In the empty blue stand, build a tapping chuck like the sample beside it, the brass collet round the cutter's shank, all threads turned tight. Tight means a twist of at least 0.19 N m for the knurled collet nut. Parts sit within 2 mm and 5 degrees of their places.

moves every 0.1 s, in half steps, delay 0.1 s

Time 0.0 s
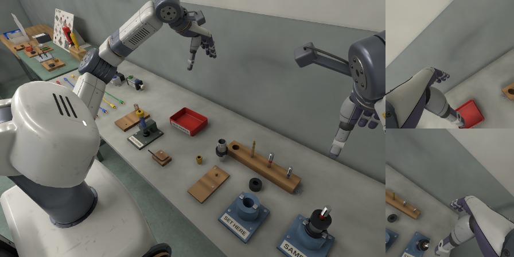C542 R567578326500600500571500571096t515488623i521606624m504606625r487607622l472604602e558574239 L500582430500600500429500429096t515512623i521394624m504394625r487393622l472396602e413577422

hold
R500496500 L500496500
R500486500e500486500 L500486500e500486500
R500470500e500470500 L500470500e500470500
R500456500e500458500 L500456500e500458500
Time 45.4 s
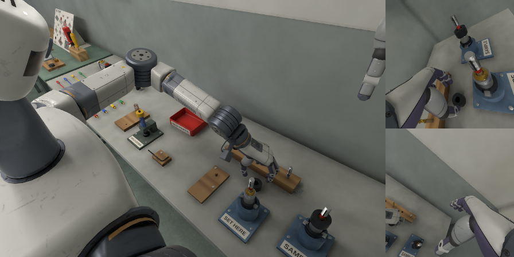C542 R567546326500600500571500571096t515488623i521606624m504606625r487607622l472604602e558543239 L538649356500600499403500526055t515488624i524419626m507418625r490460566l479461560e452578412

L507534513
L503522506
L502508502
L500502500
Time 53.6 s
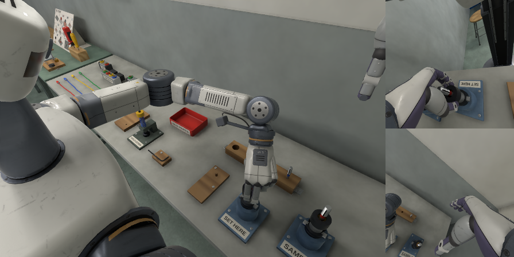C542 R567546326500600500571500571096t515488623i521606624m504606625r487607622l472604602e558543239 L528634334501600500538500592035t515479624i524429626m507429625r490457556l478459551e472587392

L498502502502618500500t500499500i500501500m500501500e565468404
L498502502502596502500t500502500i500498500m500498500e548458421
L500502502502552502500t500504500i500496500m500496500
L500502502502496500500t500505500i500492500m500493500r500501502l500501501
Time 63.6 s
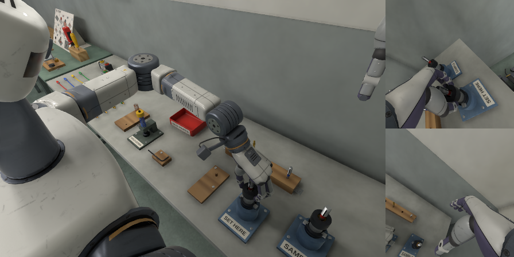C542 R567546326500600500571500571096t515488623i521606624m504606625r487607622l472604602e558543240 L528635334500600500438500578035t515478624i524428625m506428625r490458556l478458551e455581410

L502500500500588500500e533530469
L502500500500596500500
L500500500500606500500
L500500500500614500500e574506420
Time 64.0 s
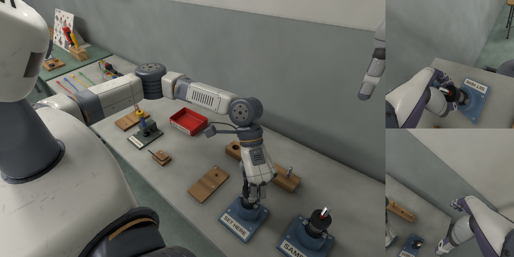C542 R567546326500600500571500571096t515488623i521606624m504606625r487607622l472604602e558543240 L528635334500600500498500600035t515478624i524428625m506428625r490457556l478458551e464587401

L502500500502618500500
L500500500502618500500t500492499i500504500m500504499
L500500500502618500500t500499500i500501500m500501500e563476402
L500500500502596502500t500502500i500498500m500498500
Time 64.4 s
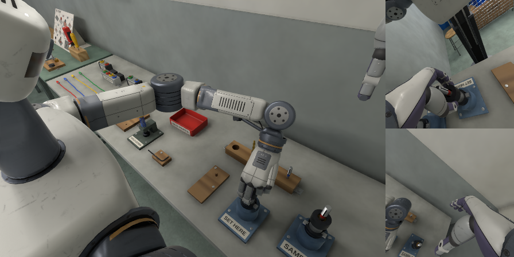C542 R567546326500600500571500571096t515488623i521606624m504606625r487607622l472604602e558543240 L528635334500600499572500569036t514479624i524429625m506428625r490457555l478458551e478585382

L500500500502554502500t500503500i500496500m500496500
L500500500502496500500t499504500i500495500m500495500
L500500502502438498500
L499502504502398500500t500502500r500501501l500500501e453518582
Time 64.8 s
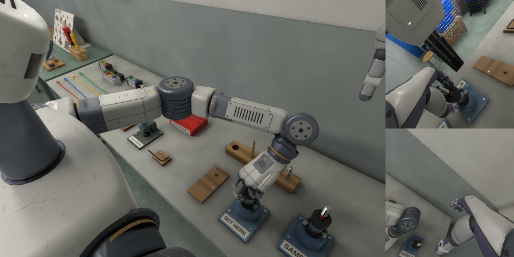C542 R567546326500600500571500571096t515488623i521606624m504606625r487607622l472604602e558543240 L528635334500600500586500551044t514483624i524424625m506424625r490457555l478458551e479585381

L499500504500384500500r500502504l501502503
L500500502500380500500t501501500i500499500l501502505e427508598
L500498498498382498500r500502506l500501503
L500498498498386498500r500500504l500500502e428488579
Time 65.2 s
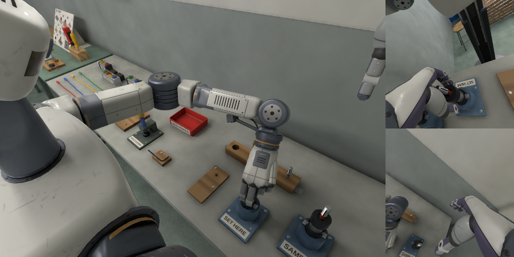C542 R567546327500600500571500571096t515488623i521606624m504606625r487607622l472604602e558543240 L528635335500600501533499594046t514484624i524423625m506423625r490459559l479460554e469587395

L500500498498396498500m500499500r500500503l500500502e441464562
L500500500498404500500r500500502
L500500500500414500500r500500502e467432531
L500498500500422498500r500500502l500500502
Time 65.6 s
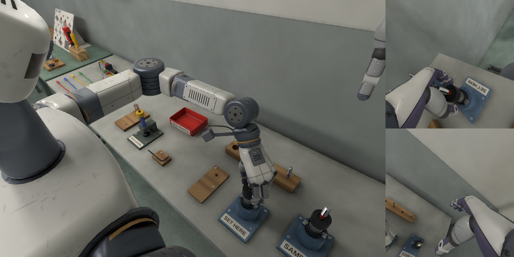C542 R567546326500600500571500571096t515488623i521606624m504606625r487607622l472604602e558544240 L528635334499600501460499592048t515484624i524422625m506422625r490459563l478460557e457580408

L498498498498426498500r500500502e487458509
L498500498498424500500e493520507
Re500498500 L500502498500418500500l501500501e502564500
L502500502500410500500e512562489
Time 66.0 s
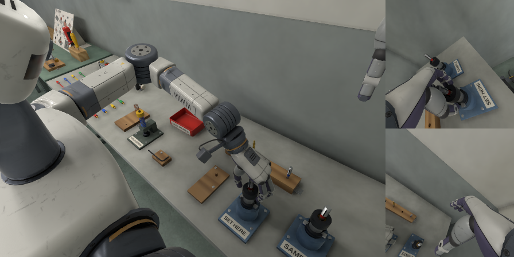C542 R567546326500600500571500571096t515488623i521606624m504606625r487607622l472604602e558543240 L527635334499600500415499552048t515484624i524422625m506422625r490459565l478460558e455577410

L502500500500400500500
L504498497500390500500l500501501
L502500498502382500500
L502500500502380500500e573514423
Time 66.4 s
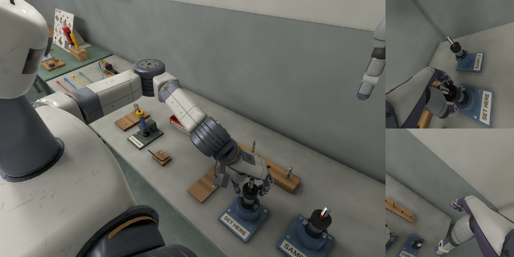C542 R567546326500600500571500571096t515488623i521606624m504606625r487607622l472604602e558543239 L528635334500600499402500482048t515484624i524422625m506422625r490459566l479461559e464584402

L500500500502380500500
L500500500500382502500t500495500i500505500m500504500e565506412
L498500498501382504500e559480413
L500500500503386504500t500495500i500505500m500504500e552444419
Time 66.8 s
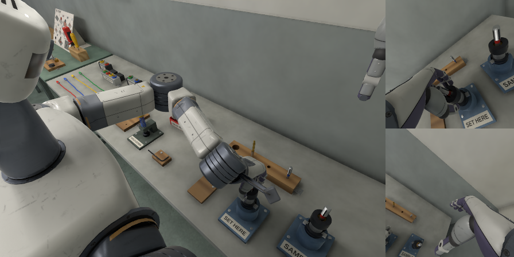C542 R567546326500600500571500571096t515488623i521606624m504606625r487607622l472604602e558543240 L528635334501600499439499421047t515484624i524423625m506422625r490459566l478461560e474587389

L500500498502424502500t500501500i500505500m500504500e534450443
L500498500502466502500t500501500i500505500m500504500
Li499500500m500504500
Lt501495499i499502499m500501499
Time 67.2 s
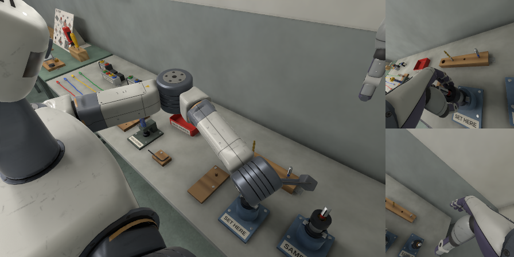C542 R567546326500600500571500571096t515488623i521606624m504606625r487607622l472604602e558543240 L528635334500600500490500401039t515482624i524429626m506428625r490459566l478461560e481578377

Lt501490498i499504499m500502499r500500498l501500498
Lt501487498i500506499m500503499r500500497
Lt500488498m500504499l501499497
Li499507499m500505499r500500497l501500497
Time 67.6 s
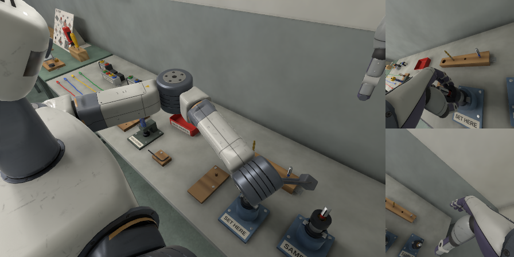C542 R567546326500600500571500571096t515488623i521606624m504606625r487607622l472604602e558543240 L528635334500600500490500401036t515479624i524428625m506428625r490459564l479461558e481579377

L500500500t500489498i499508498m500506498r500500497
Lt500488498m500506499l500500498
Lr500500497l500500498
Lt501487498l500500498
Lr500499497l500499498
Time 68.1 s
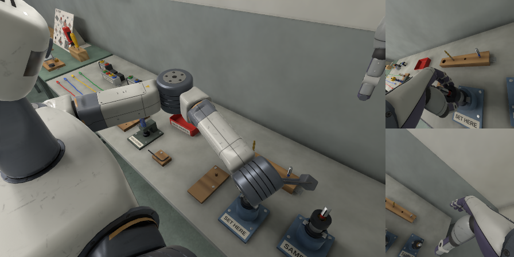C542 R567546326500600500571500571096t515488623i521606624m504606625r487607622l472604602e558543240 L528635334500600500490500401035t515479624i524429625m506429625r490460560l479461554e481579377

L500500498500520500500t501486497m500506498l500499498
L500500500500564500500i499508499
Re500500502 L498500500498602500500t500485497i499509499m500507498r499499498l500499499e462490568
L498500500498616500500i499509498l500499499e447526586
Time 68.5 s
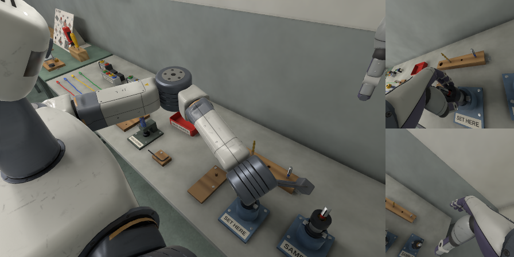C542 R567546326500600500571500571096t515488623i521606624m504606625r487607622l472604602e558543240 L528635334500600500462500408035t515479624i524429625m506429625r491459557l479460552e477576385

L500502500500618500500i499510498e436546590
L500502500500618498500t500484497r500498499l500499499
L498500500500616498500
L498500500500618500500
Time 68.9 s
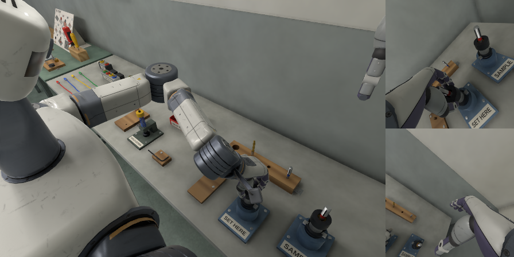C542 R567546327500600500571500571096t515488623i521606624m504606625r487607622l472604602e558543240 L528635334500600500406500467035t515479624i524429625m506429625r490457556l478458551e464581402

L500502500500612500500
L500502500498598500500e460482534
L498502500498588500500
L500500500498582500500
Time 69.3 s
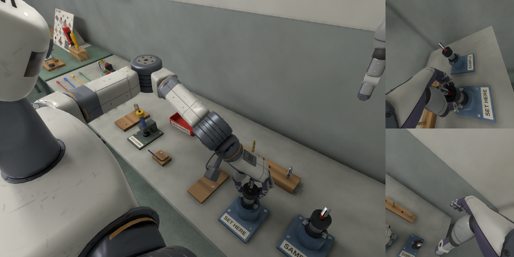C542 R567546327500600500571500571096t515488623i521606624m504606625r487607622l472604602e558544240 L528635334500600501408500540035t515478624i524429626m506429625r490457556l478458551e455578410

L500500500498580500500
L500500500498578500500
L500502500500582500500e521530482
L500500500500586500500
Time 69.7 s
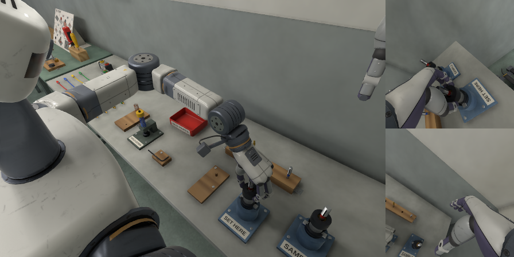C542 R567546326500600500571500571096t515488623i521606624m504606625r487607622l472604602e558543240 L528635334500600500445500583035t515479624i524429625m506429625r490457556l478458551e456581409

L500500500500592500500
L500502500500602500500e556524444
L500502500500612500500
L500502500502616500500
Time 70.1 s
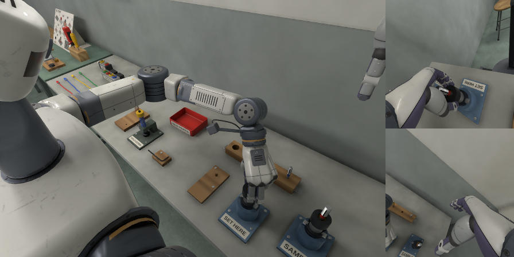C542 R567546327500600500571500571096t515488623i521606624m504606625r487607622l472604602e558543240 L528635334500600500510500600035t515479624i524429625m506429625r490457556l478458551e466587398

L500502500502618500500t501488497i499507498m500506498e570488407
L500502500502618500500t500496499i500502499m500502499
L500500500502610500500t500501500i500499500m500499500
L500500500502572500500t499503500i500496500m500496500
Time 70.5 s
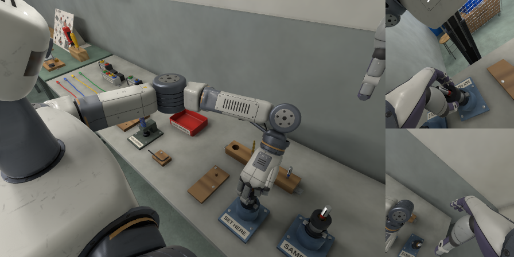C542 R567546326500600500571500571096t515488623i521606624m504606625r487607622l472604602e558543240 L528635334500600499574500568035t515479624i524429625m506429625r490457556l478458551e477585384

L500500500502522500500t499504500i500495500m500494500
L500502502502458500500t499505500i500493500m500494500r500502504l500502504e484502532
L501502504502410500500t500503500i499495500r500501503l500501503
L499500506500388500500i499498500r500502507l501502506e443514595
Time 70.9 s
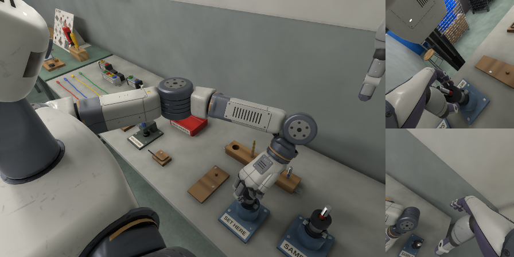C542 R567546326500600500571500571096t515488623i521606624m504606625r487607622l472604602e558543240 L528635334500600500581500559047t514485624i524423625m506423625r490458557l478459553e477585383

L498500502500382500500r500501504
L500500500500380500500t500499500l500500503e424506594
L500498500500382498500r500500502l500500502
L500498500498392498500r500500502l500500502e434476570
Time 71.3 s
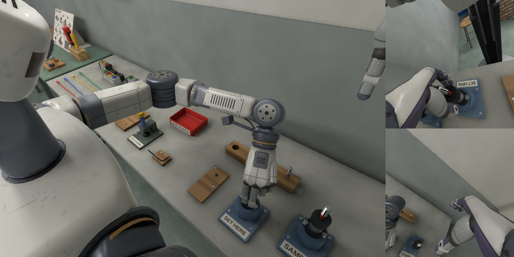C542 R567546326500600500571500571096t515488623i521606624m504606625r487607622l472604602e558543240 L528636334499600501511499599048t515485624i524422625m506422625r490459562l478460557e463586401

L500498500498402498500l501501502e449448553
L500500500500410498500r500500502
L500500500500418498500
L500500498498424498500r500501501
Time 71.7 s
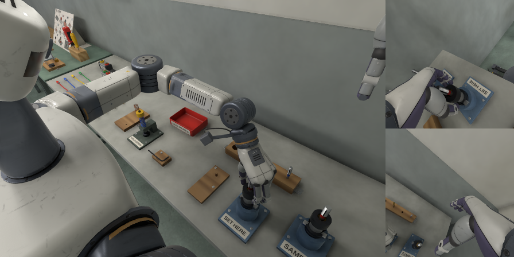C542 R567546326500600500571500571096t515488623i521606624m504606625r487607622l472604602e558543240 L528636334500600501446499584048t515484624i524422625m506422625r490459565l479461559e456575409

L498500498498426500500r500501501e493490505
L498500498498422500500e500530502
L500500500500414500500
L502498500500406500500
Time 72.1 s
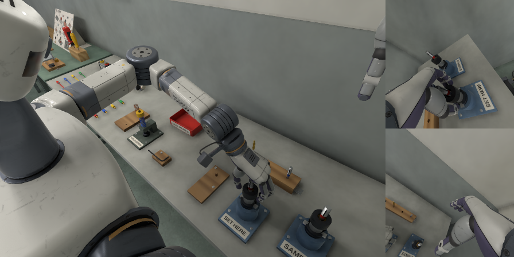C542 R567546326500600500571500571096t515488623i521606624m504606625r487607622l472604602e558543240 L527636334499600500414499550048t515484624i524422625m506422625r490460566l479461559e455575410

L504498497500398500500
L504500497500390500500
L502500500502384500500
L502500502502380500500e572520417
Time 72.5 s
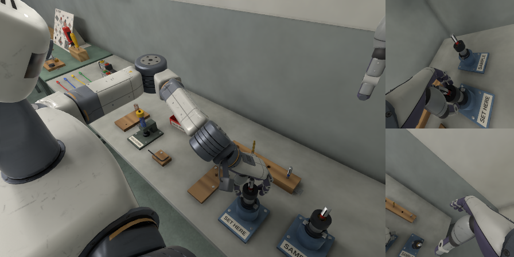C542 R567546326500600500571500571096t515488623i521606624m504606625r487607622l472604602e558543240 L528635334500600499404500472048t515484624i524422625m506422625r490460566l479461559e466580400

L500500500502380502500
L500500500500380502500t500495500i500505500m501504500e558526411
L498502498500382502500e552494412
L498500498502404502500t500495500m500504500e541462429
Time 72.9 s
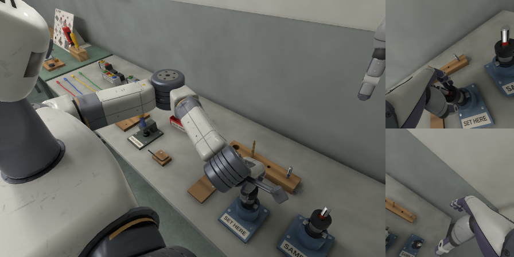C542 R567546326500600500571500571096t515488623i521606624m504606625r487607622l472604602e558543240 L528635334501600499448499415046t515484624i524423625m506422625r490460566l479461559e476584386

L500498500502446502500t500496500i500505500m500504500e524462457
Lt500496500i500500501m500504500
Lt501498500i500501500m500501500
Lt501491498i500503499m500503499r500500498l500500499
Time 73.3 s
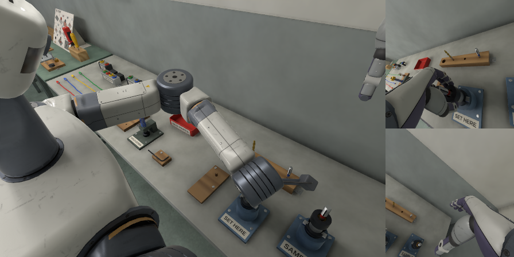C542 R567546326500600500571500571096t515488623i521606624m504606625r487607622l472604602e558543239 L528635334500600500490500401038t514480625i524427626m507427625r490460566l479461559e481579377

Lt502485496i499507498m499506498r500500497l501500497
Lt501482496i499508499m499507498
L500500500500520500500t501482496i499509499m500508498r500500497
L498500502500564500500r500500497l501500497
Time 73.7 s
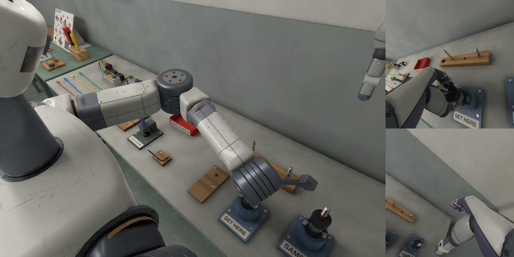C542 R567546326500600500571500571096t515488623i521606624m504606625r487607622l472604602e558543239 L528635334500600500490500401036t515478624i524428625m506427625r490460563l479461557e481579377

L498500502500600500500i499509498e464500566
L498500502500616500500r500500497e446528588
L500500500500618500500r500500497l500500498e434552590
L500500500500620500500e425550588
